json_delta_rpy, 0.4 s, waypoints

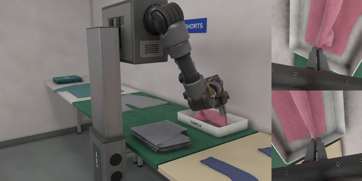R 562 -114 114, 42 -1 -91, 91 0 42, 5. L 562 117 110, 43 0 -90, -90 1 -43, 5. Base. Camera -528 -1123 566, 45 87 -21, 88 -47 -3

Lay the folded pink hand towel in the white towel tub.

{"right": {"position": {"x": -24.7, "y": 2.7, "z": -31.0}, "rotation": {"roll": 0.2, "pitch": 0.4, "yaw": -1.2}, "grip": 0.00}, "left": {"position": {"x": -20.7, "y": 2.0, "z": -30.3}, "rotation": {"roll": 0.0, "pitch": -0.1, "yaw": -1.2}, "grip": 0.00}, "base": {"forward": 0.2, "left": 0.0, "turn_left": 0.0}}
